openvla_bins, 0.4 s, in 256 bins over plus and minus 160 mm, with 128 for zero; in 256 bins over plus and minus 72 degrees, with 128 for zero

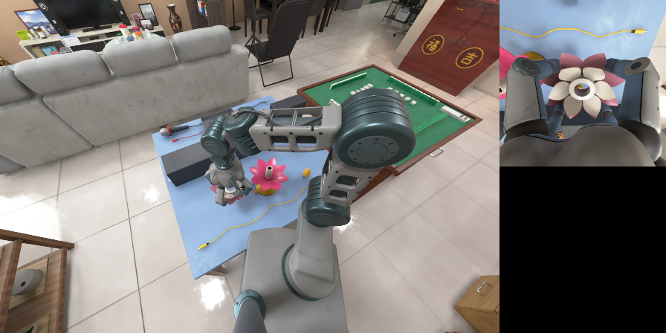R -72 76 607, -1 56 83, -96 -25 16, 100, tips 0 -59 157, 60 0 157, 0 60 158, -59 0 157. Base. Head 8 56. Camera 743, 0 -56 -83

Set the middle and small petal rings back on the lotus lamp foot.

177 90 129 128 128 128 135 128 128 128 128 128 128 128 128 128 128 128 128 128 128 128 128 128
